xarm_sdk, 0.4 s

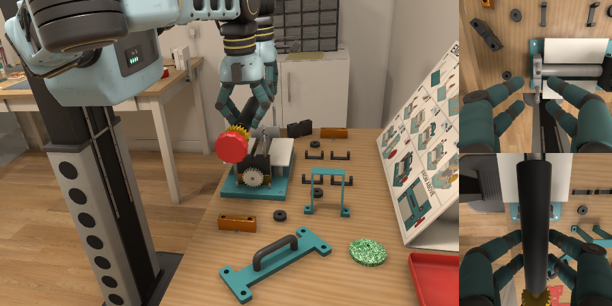R 392 -120 992, 0 0 -100, 100 -1 0, 24, tips 19 -20 129, 19 20 130, -19 20 130, -19 -20 130. L 399 85 977, 1 0 -100, -1 -100 0, 27, tips 18 22 131, 19 -22 131, -19 -22 131, -19 22 131. Base. Camera 546 -757 1257, -26 85 -46, 96 24 -10
right.set_servo_cartesian([392.4, -119.7, 991.6, -180.0, -0.3, 89.7])
right.set_gripper_position(179)
right.move_thumb(18.7, -20.1, 129.4)
right.move_index(18.6, 19.6, 130.3)
right.move_middle(-18.6, 19.9, 130.2)
right.move_ring(-18.6, -19.9, 129.9)
left.set_servo_cartesian([399.4, 85.1, 976.8, -179.8, -0.6, -0.3])
left.set_gripper_position(206)
left.move_thumb(18.2, 21.7, 131.0)
left.move_index(18.6, -21.5, 130.6)
left.move_middle(-18.6, -22.2, 131.4)
left.move_ring(-18.6, 21.7, 130.7)
base.move(0.0, 0.0, 0.0)

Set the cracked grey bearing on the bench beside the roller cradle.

right.set_servo_cartesian([392.8, -119.7, 994.8, -179.9, -0.1, 89.6])
right.set_gripper_position(68)
right.move_thumb(18.6, 6.5, 115.9)
right.move_index(18.6, -22.4, 102.3)
right.move_middle(-18.6, -21.2, 103.2)
right.move_ring(-18.6, 20.8, 103.2)
left.set_servo_cartesian([392.2, 80.9, 968.3, -180.0, -0.1, -0.4])
left.set_gripper_position(205)
left.move_thumb(18.2, 21.9, 131.1)
left.move_index(18.6, -21.6, 130.5)
left.move_middle(-18.6, -22.1, 131.5)
left.move_ring(-18.6, 21.8, 130.7)
base.move(0.1, 0.1, 0.0)
